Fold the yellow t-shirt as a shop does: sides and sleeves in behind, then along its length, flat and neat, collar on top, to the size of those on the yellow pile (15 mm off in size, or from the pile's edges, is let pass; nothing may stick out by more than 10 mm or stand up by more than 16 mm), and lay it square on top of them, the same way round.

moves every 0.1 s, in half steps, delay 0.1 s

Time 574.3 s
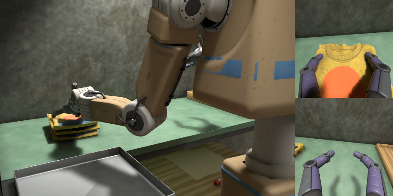C515 R536539528447544573581500559050t500467646i500533646e627530499 L424584502459547578588500547111t500564646i500437647e498556411

Li500504500
Lt500498501i500504501
Lt500493502i500513502
Lt500487502i500522502
Lt500485501i500524501
Lt500486500i500520500
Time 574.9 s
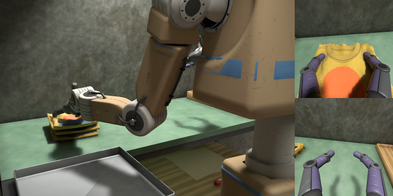C515 R536539528447544573581500559050t500467646i500533646e627530499 L424584502459547578588500547098t500558647i500444647e498556411

L502502499500500500500i500511499
Lt500494499i500506499
Lt500495499
Lt500495499i500503499
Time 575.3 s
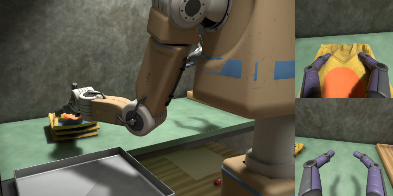C515 R536539528447544573581500559050t500467646i500533646e627530499 L424584502459547578588500547072t500547647i500458647e498556411

hold
Lt500496500
hold
Li500502500
Lt500498500
hold
Li500502500
Lt500506500i500496500
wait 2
